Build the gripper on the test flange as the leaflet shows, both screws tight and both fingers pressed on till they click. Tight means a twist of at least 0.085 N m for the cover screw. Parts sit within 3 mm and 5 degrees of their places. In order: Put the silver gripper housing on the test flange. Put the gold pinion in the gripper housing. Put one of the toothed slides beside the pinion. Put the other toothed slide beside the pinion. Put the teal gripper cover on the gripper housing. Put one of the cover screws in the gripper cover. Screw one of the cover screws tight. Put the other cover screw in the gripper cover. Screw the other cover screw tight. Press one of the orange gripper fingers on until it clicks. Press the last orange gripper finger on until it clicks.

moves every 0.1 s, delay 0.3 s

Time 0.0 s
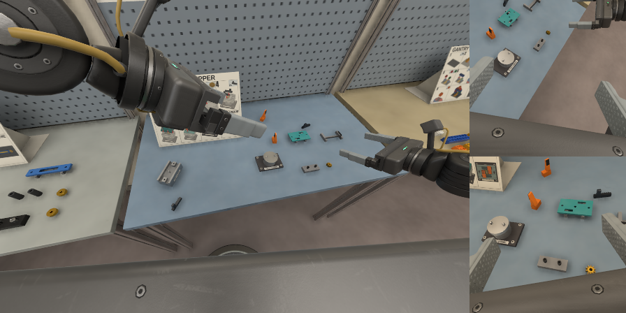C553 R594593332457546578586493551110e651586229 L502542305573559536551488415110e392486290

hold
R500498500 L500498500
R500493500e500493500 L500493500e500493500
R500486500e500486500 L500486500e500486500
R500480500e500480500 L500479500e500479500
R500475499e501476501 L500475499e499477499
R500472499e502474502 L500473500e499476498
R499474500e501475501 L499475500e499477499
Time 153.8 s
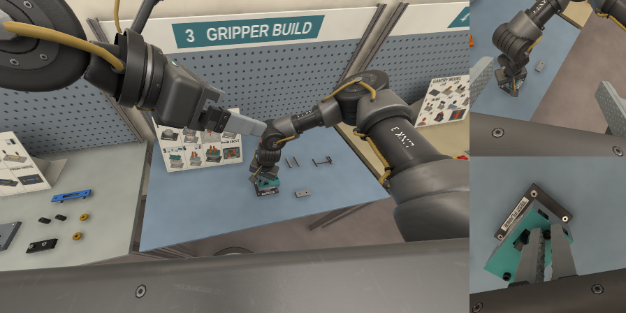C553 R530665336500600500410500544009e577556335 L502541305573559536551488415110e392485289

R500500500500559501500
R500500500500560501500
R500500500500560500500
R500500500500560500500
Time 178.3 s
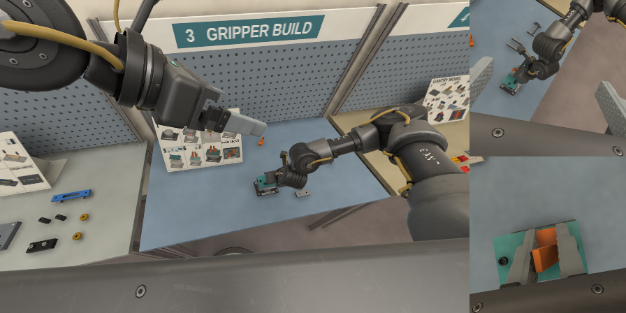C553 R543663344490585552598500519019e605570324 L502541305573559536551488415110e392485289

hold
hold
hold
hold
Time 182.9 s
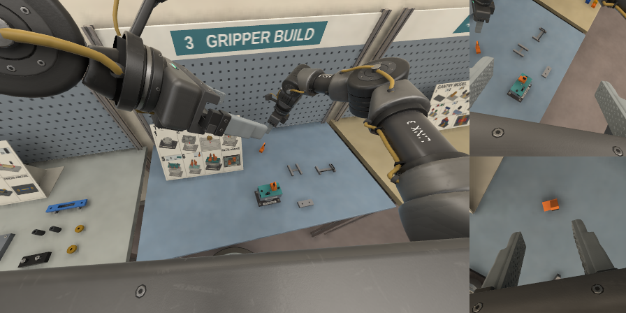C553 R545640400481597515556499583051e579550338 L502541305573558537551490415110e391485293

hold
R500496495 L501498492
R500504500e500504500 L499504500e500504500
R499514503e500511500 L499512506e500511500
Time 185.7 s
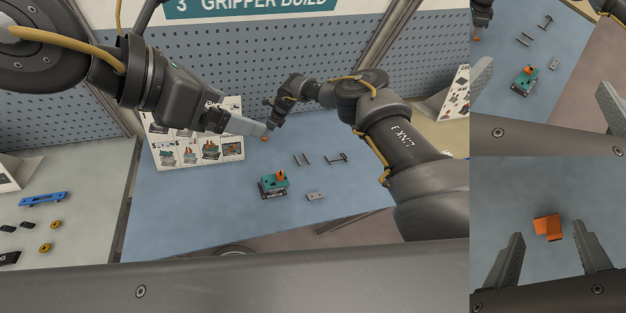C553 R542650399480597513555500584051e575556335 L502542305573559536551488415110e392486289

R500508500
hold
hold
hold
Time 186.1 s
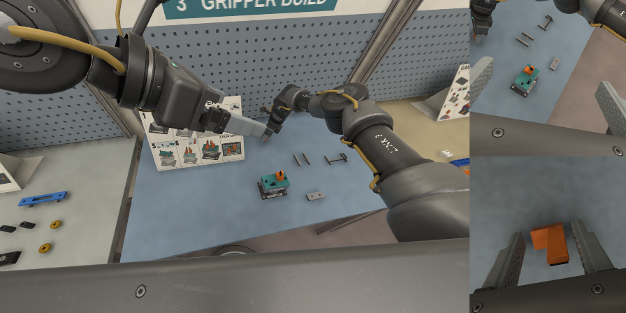C553 R541659399480597513554500584051e571564334 L502542305573559536551488415110e392486289

R500499500500500500460
R500500500500500500460
R500500500500500500460
R500500500500500500461
hold
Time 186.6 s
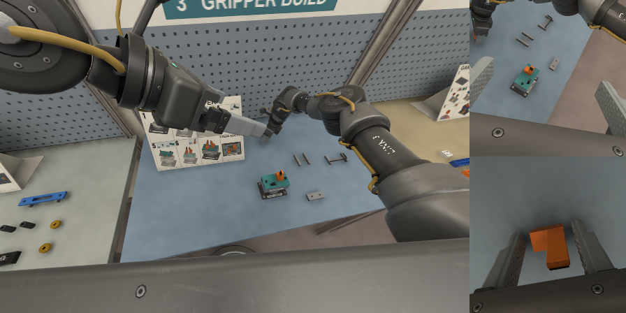C553 R541660399480597513554500584051e570564334 L502542305573559536551488415110e392486289

hold
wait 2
R500493500
R500485499
R500475495500497500500
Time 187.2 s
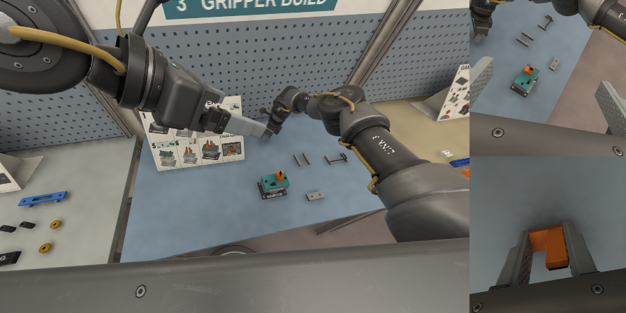C553 R541660399480597513554500584032e570565334 L502542305573559536551488415110e392486289

R499468487500493500500
R498463474500489500500
R496462460500487500500
R495466449499485500500
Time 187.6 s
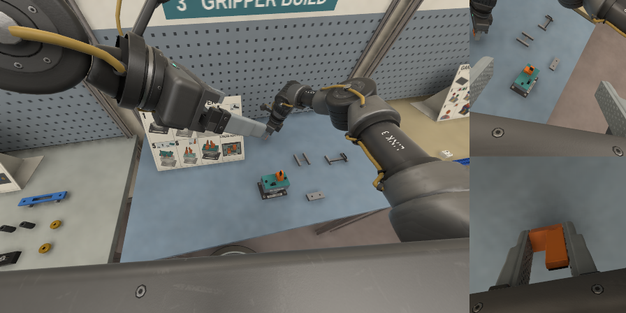C553 R541653398479597513552500586032e573560335 L502542305573559536551488415110e392486289

R494471444499484500500
R493476441499483501500
R493481441499484500500
R494484439499484500500
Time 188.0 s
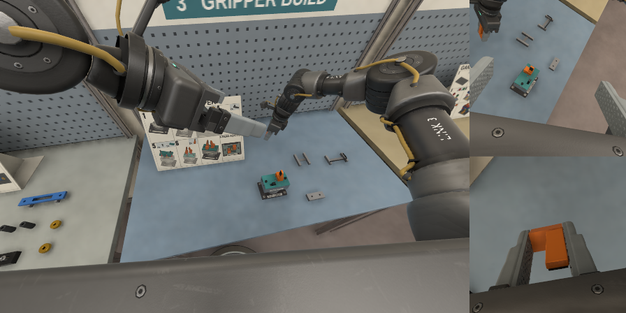C553 R539639382478597509536499593032e588545333 L502542305573559536551488415110e392486289

R493487439499484500500
R493491437499483500500e514487492
R493494438499483500500e510488494
R495499444498484500500
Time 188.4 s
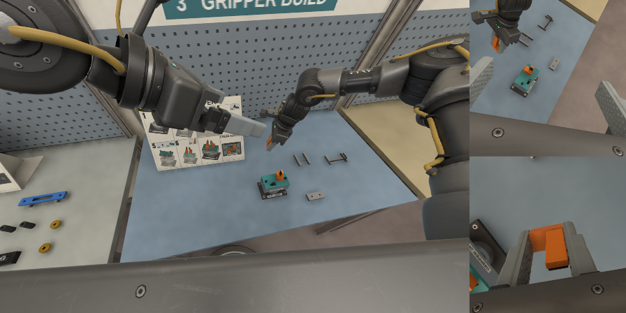C553 R537632359476597505514499599032e600537328 L502542305573559536551488415110e392486289

R495502454498485500500
R496506469499488500500
R498508483499491500500
R499506493
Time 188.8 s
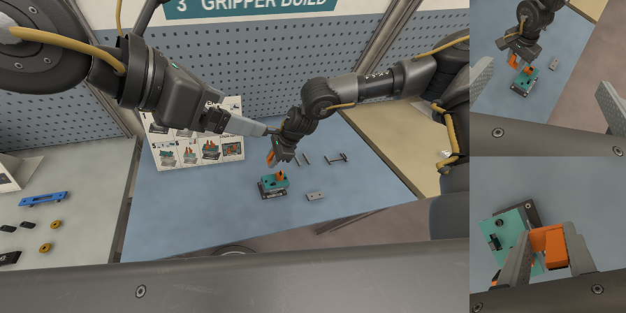C553 R534630337476597499492499600032e604533325 L502542305573559536551488415110e392486290

hold
hold
hold
R502501495
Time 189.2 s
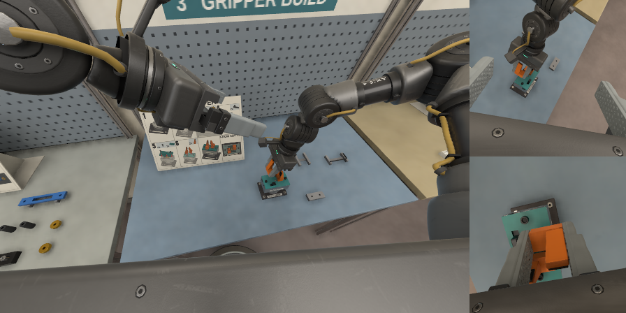C553 R533632330476597495482500598032e603535326 L502542305573559536551488415110e392486289

R504503490501500500500
R507505484501499499500
R508505480
R507504483
R504503489
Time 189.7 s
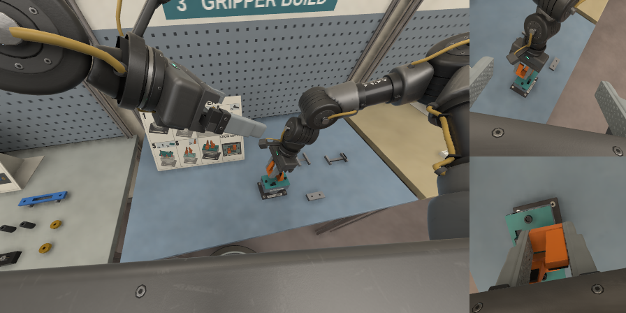C553 R534632328476597496482500598032e604535325 L502542305573559536551488415110e392486289

R502502495
hold
hold
hold
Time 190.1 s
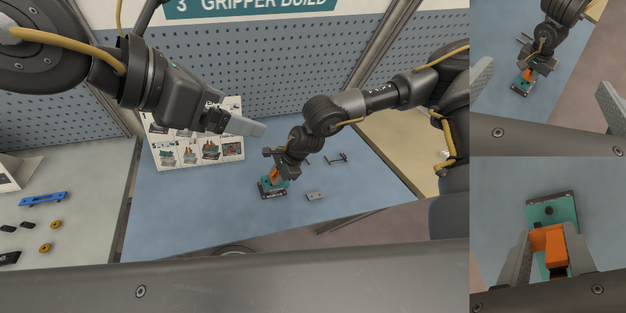C553 R536634322477597496481500598032e606537325 L502542305573559536551488415110e392486289

hold
R500501500
R500503500
R500505500
R500505500
R500505499
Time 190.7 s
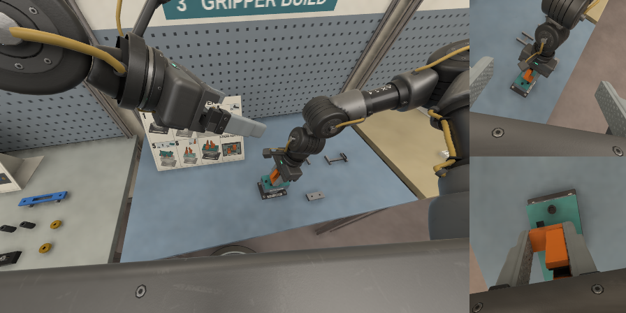C553 R537635322477597496481500598032e606537325 L502542305573559536551488415110e392486289

R500506499
R500506500
R500505500
R500505500
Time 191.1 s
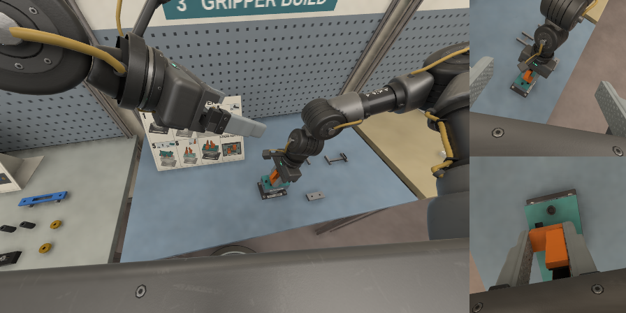C553 R537637322477597496481500598032e606539325 L502542305573559536551488415110e392486289

R500505500
R500505500
R500505500500500499500
hold
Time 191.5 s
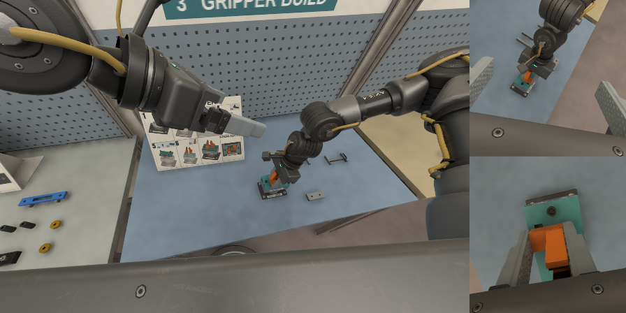C553 R537639322477597496481500598032e606540325 L502542305573559536551488415110e392486289

hold
R500503500500500500514
R500501500500500500507
hold
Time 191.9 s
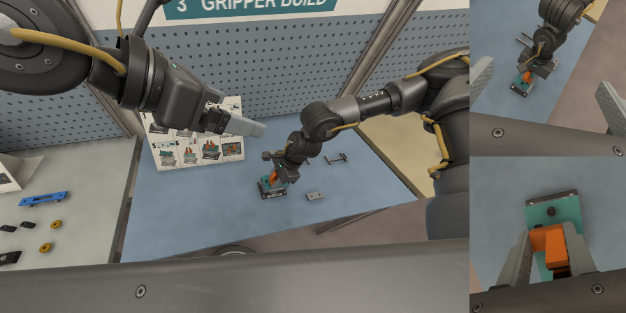C553 R537639322477597496481500598032e606540326 L502542305573559536551489415110e392486290

Re497497501
hold
hold
hold
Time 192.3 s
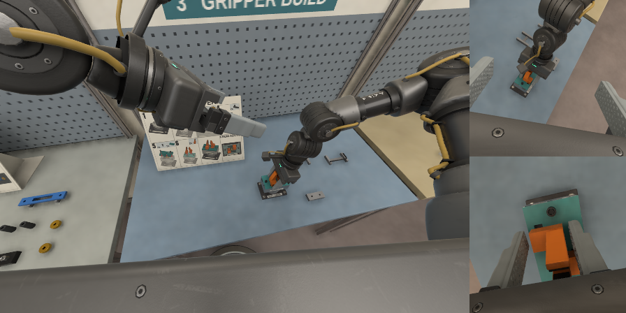C553 R537639322477597495481500598039e606541325 L502542305573559536551488415110e392486289

R500499500
hold
hold
hold
R500494500500500500540
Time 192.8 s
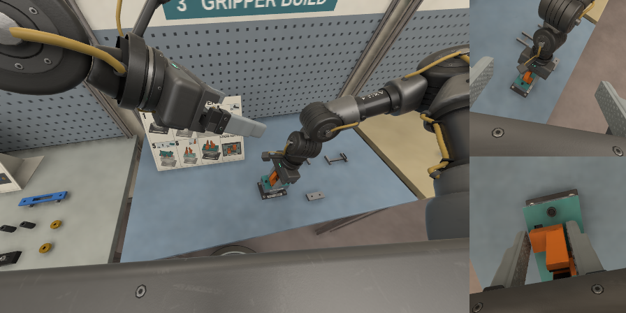C553 R537639322477597496481500598039e605540325 L502542305573559536551488415110e392486289

R500488500
R500483500
R500482499
R500480499
R500478500
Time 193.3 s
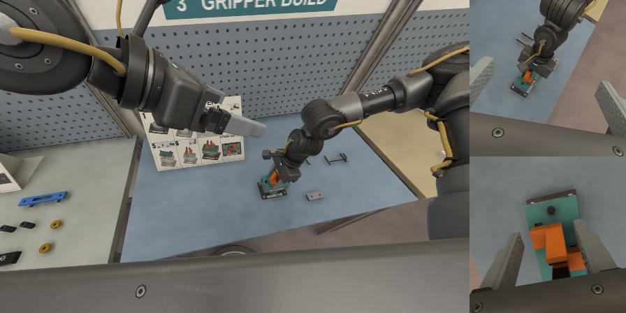C553 R537636322477597496481500598062e606538325 L502542305573559536551488415110e392486289

R497473501
R493469501e494471495
R482467500e483469499
R471469498e474473504
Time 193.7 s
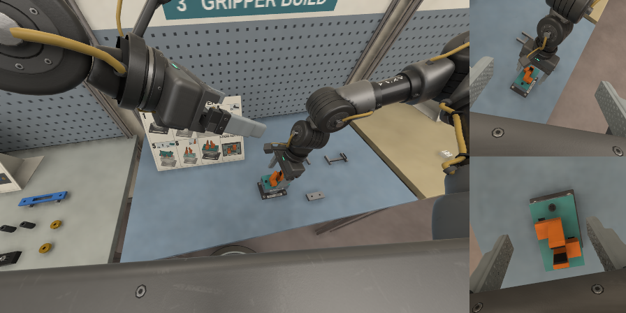C553 R537627322477597496481500598079e607532323 L502542305573559536551488415110e392486289

R467478494
R470487491
R479494492
R487497494500500500500
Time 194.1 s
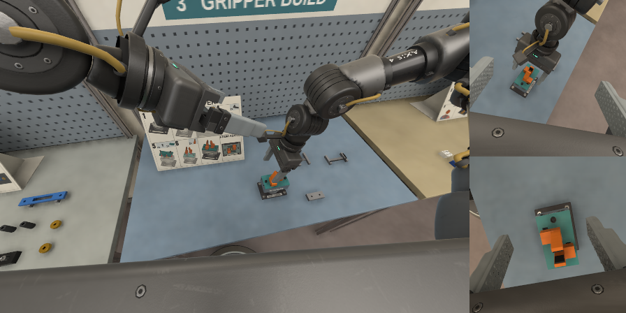C553 R528615321477597496481500598079e601521323 L502542305573559536551488415110e392486289

R495499497
hold
hold
hold
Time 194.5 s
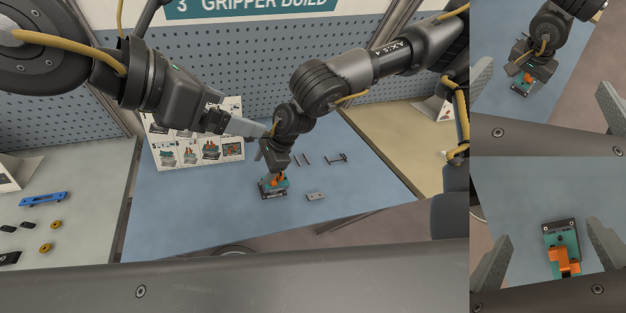C553 R521613318478597496481500598079e592518326 L502542305573559536551488415110e392486289

hold
hold
hold
R500500501
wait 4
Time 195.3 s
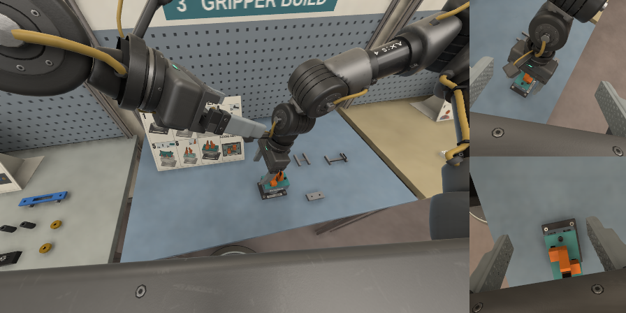C553 R521613319478597496481500598079e592518326 L502542305573559536551488415110e392486290

hold
hold
hold
hold
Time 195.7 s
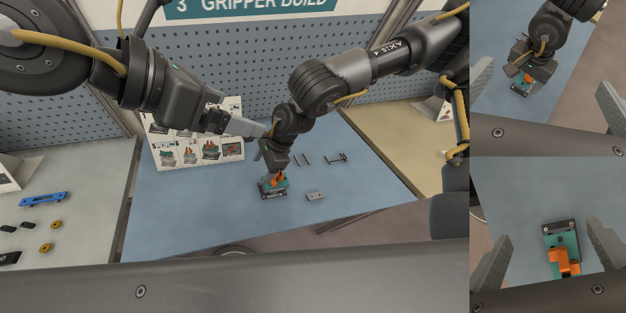C553 R521613319478597496481500598079e592518326 L502542305573559536551488415110e392486289

hold
hold
hold
hold
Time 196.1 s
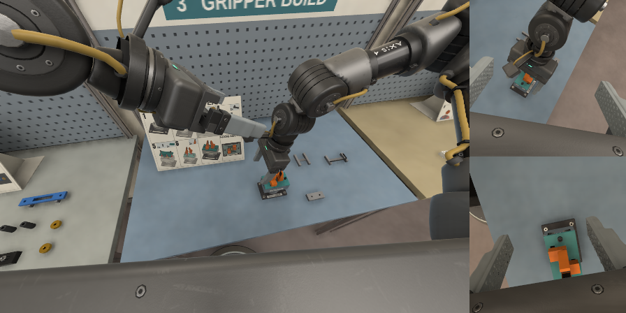C553 R521613319478597496481500598079e592518326 L502542305573559536551488415110e392486289

done
